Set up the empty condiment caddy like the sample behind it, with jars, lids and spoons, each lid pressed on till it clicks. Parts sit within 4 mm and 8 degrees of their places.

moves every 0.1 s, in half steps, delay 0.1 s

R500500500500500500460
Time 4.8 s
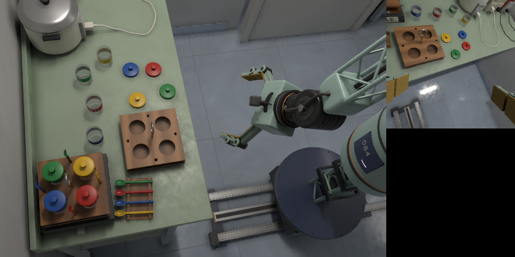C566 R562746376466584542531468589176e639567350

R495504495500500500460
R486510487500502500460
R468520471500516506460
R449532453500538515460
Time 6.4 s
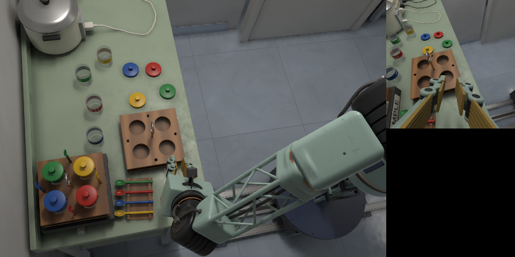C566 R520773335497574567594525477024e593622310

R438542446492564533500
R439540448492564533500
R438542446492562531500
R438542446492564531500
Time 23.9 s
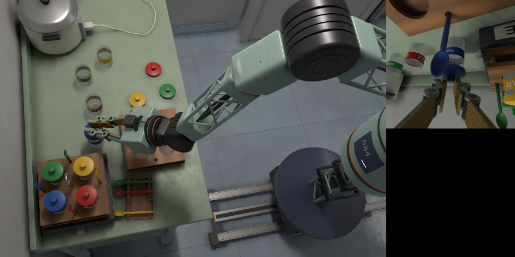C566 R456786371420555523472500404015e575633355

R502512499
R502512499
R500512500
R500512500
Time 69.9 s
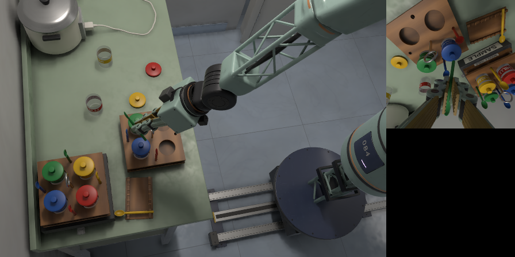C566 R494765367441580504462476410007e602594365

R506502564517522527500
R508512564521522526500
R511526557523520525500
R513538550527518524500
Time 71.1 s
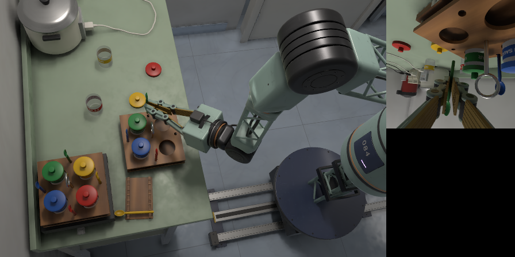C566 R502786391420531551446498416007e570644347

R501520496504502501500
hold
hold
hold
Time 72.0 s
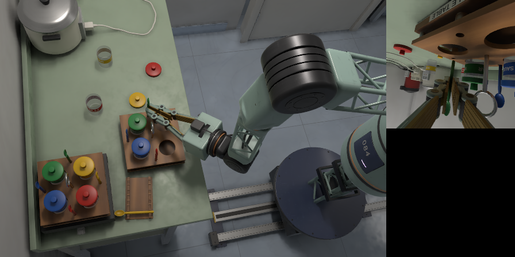C566 R503790390420529553445500417007e569648345

R499512498
R500512500
R500512500
R500510500
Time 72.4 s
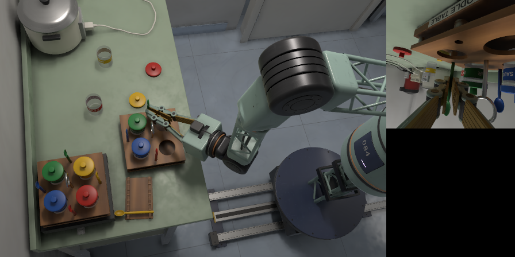C566 R503793390421529553445500417007e568650345

R500512500
R500512500
R500512500
R500512500
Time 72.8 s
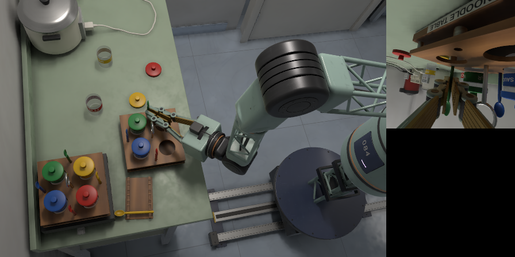C566 R502795390420529553445500417007e567653344

R500514500
R500512500
R500508500
hold
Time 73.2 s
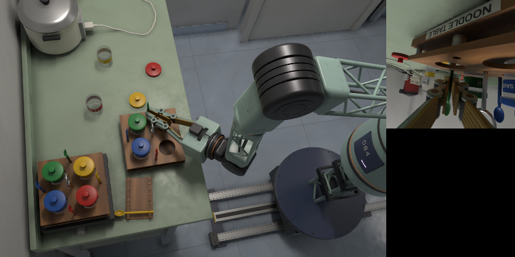C566 R502798390420529553445500417007e566655344

hold
R500500500
hold
R500500500500500500500
hold
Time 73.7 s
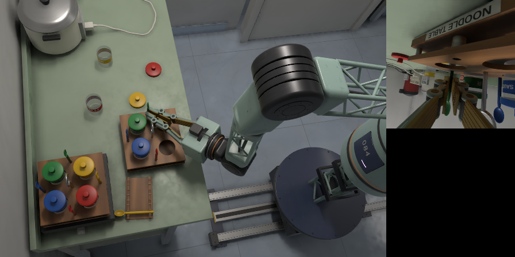C566 R502798390420529553445500417007e566655344

R500500500500500500518
hold
hold
hold
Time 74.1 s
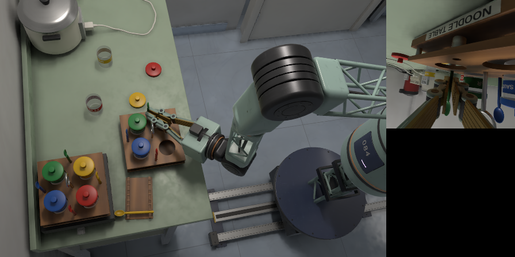C566 R503798390420529553445500417011e566655344

hold
hold
hold
hold
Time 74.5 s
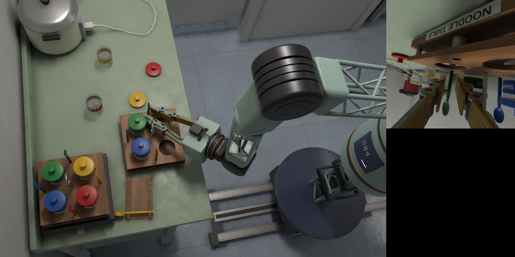C566 R503798390420529553445500417025e566655344

hold
hold
hold
hold
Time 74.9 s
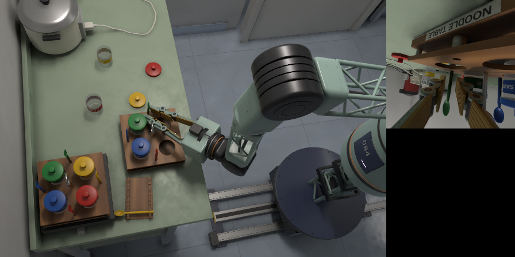C566 R503798390420529553445500417025e566655344

hold
hold
hold
hold
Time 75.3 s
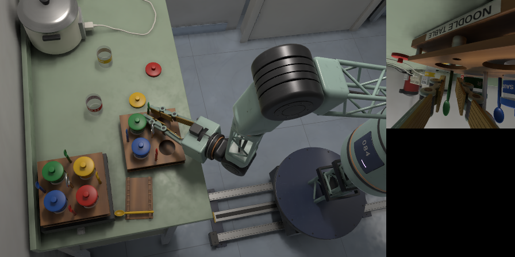C566 R503798390420529553445500417025e566655344

hold
hold
hold
R509500496
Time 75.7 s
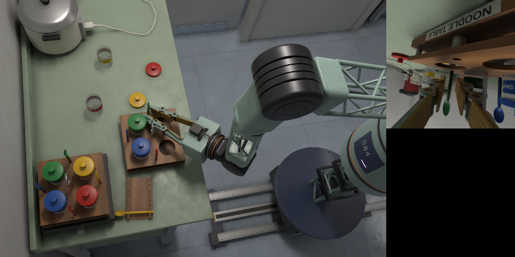C566 R503798390420529553445500417025e566655344

R523498492499498498500
R540494504499496496500
R551492530496494493500
R544492565493490489500
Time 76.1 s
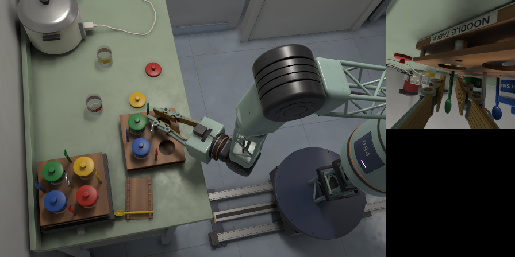C566 R508797390420531551446501416025e567652347

R530492591493488487500
R513492606493488487500
R503490607493486487500
R497488608493486487500
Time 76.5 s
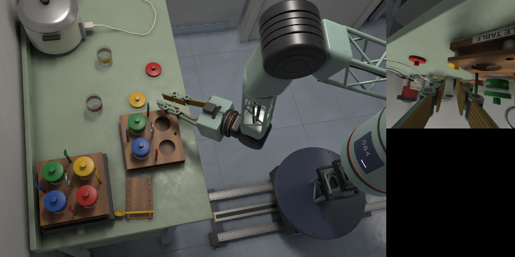C566 R513795408419539544453501412025e569643375

R494488611492486486500
R492490612492484486500
R491492610492484486500
R488500596491486488500
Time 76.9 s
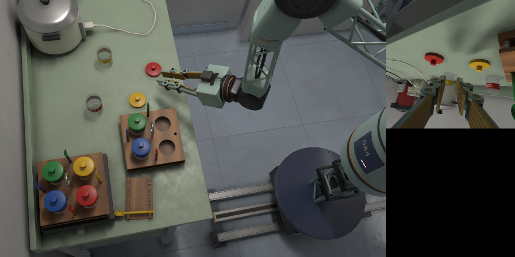C566 R512793430420548535461501408025e579633405

R487510576493490489500
R487518547496494493500
R489518521
R493510504
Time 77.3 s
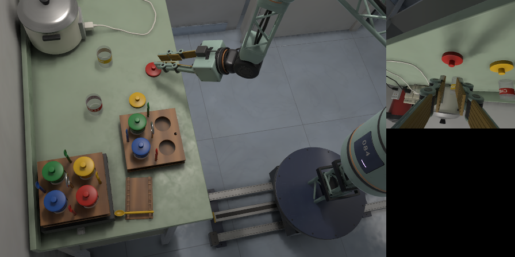C566 R509795443421554528467500406025e584631417

hold
hold
hold
R490522503
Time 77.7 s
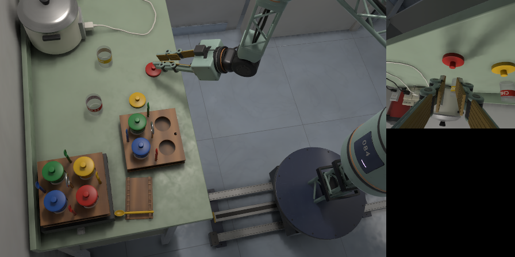C566 R508796444421554528467500406025e584632417

R481540505
R475552508
R477542508
R485532506
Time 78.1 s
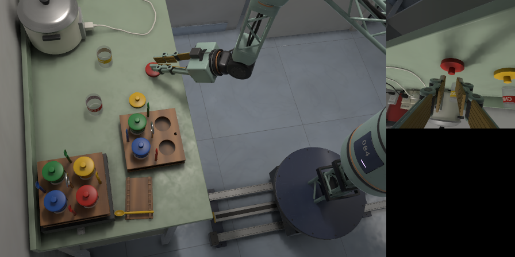C566 R504804445421555528467500406025e580641419

R488520503
R496510501
hold
hold
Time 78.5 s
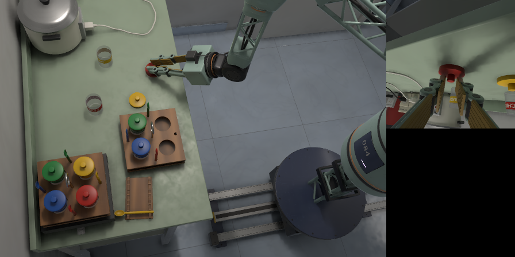C566 R503807446421554528467500406025e578644419

hold
R500500500500500500483
R500500500
hold
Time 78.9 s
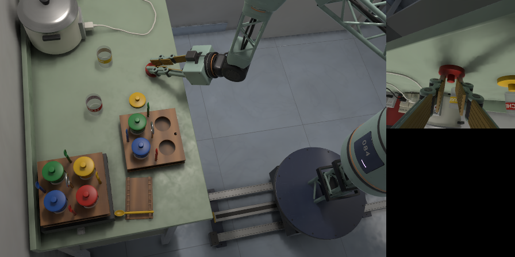C566 R503808446421554528467500406019e578644419

hold
hold
hold
R500498500
R500486500
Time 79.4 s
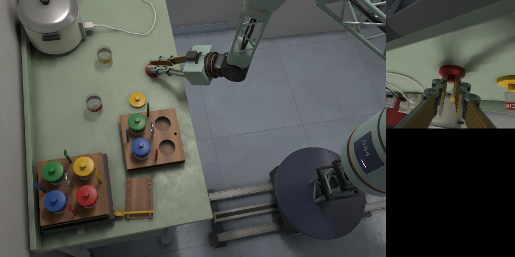C566 R502807446421554528467500406015e578644419

R498472499
R486456487499496498500
R468448471499494498500
R444448453499490498500
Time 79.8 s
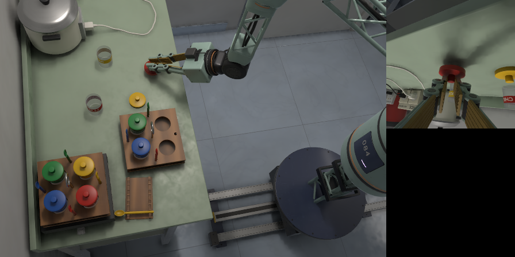C566 R500800443420555526469500405015e581636416

R428456438500488500500
R420464430500486500500
R419468428499486502500
R419468428499486502500
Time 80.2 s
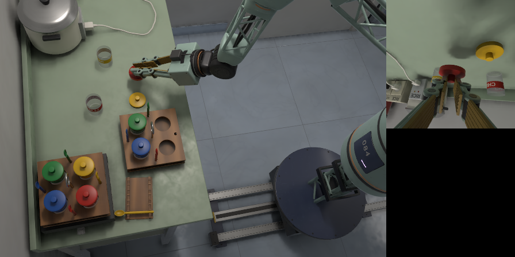C566 R486792431419555520476500403015e581631408

R417468428499486502500
R419468428500486500500
R419470428500486500500
R420474430499486502500
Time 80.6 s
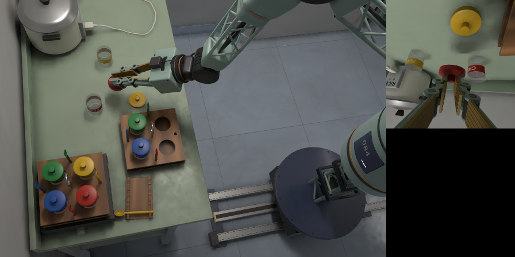C566 R469786416418555513485500401015e580629398

R423478433499486502500
R436494444499488502500
R452510457501490502500
R474520478
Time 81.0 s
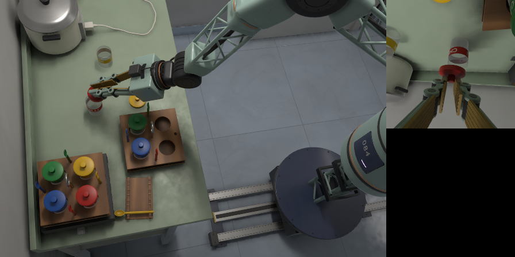C566 R455783403417555506493500400015e578630390

R492520494
R502512499
R502508501
hold
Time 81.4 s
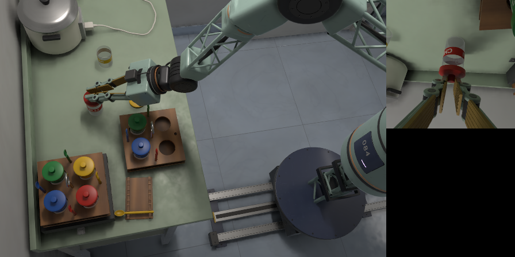C566 R453786402416554505494500400015e575635389

hold
hold
R500504500
R500510500
R500514500
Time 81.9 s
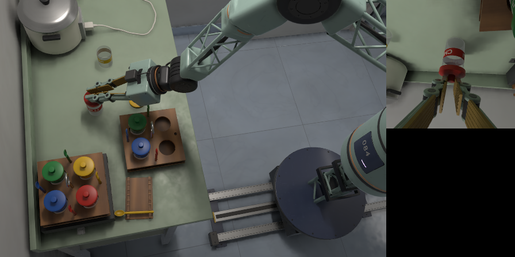C566 R453787402416554505494500400015e575635389

R500512500
R500510500
R500512500
R500514500
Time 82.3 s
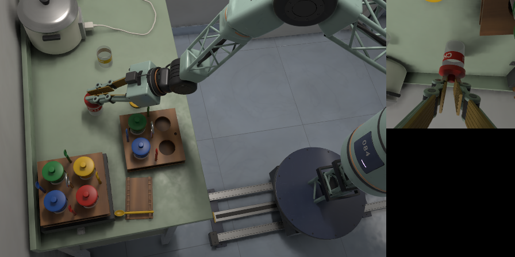C566 R453789402416554505494500400015e574637390

R502518499
R502518499
R502518499
R502522499
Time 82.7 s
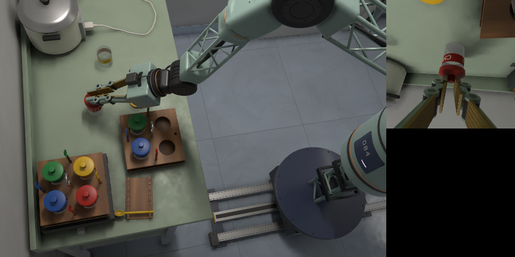C566 R453791402416553505494500400015e573638390

R502526499
R504530499499500496500
R504532499
R500502500500500500500
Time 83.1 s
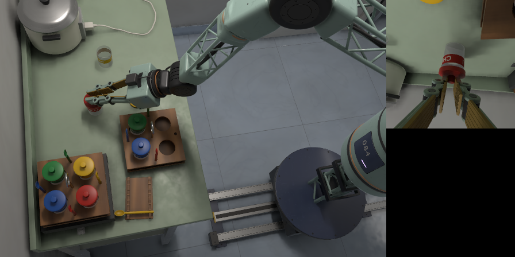C566 R452791402415552505494500400015e572640390

R500500500
hold
hold
R500502500500500500500
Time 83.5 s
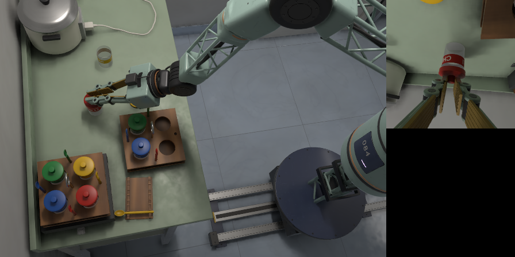C566 R452791402415553505494500400015e573640390

hold
R500494500
R502480499
R511456493
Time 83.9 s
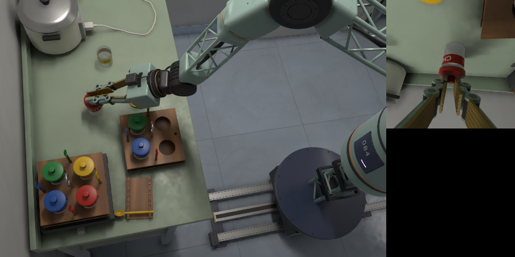C566 R452791402415553505494500400015e573639390

R528434482
R545420474500498500500
R558414468
R566418468499498498500
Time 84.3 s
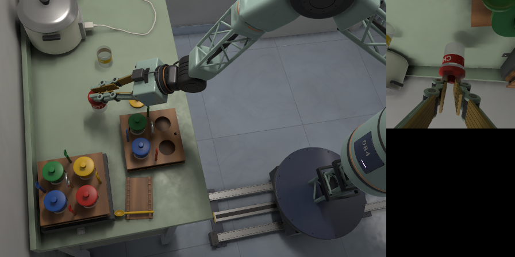C566 R461775397415552504495500400015e581623387

R576424468499498498500
R583432470499496498500
R588438473
R593444476
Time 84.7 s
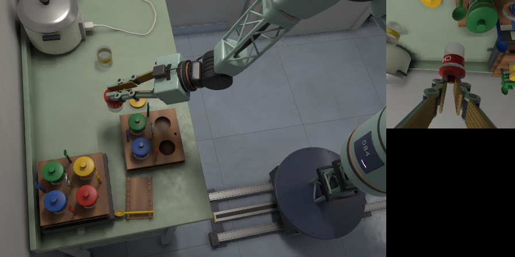C566 R475762392415552503496500400015e590610384

R600452478499498498500
R602462480499496498500
R604472477
R602486471500496500500
